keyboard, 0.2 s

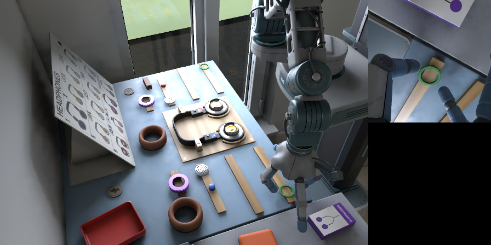R 233 745 503, 0 100 1, -100 0 -4, 50, tips 0 -35 157, 124 0 138, 0 34 157, -124 0 138. Camera 768, -4 70 71, 100 5 0

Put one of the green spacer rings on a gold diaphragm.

> f3 x1
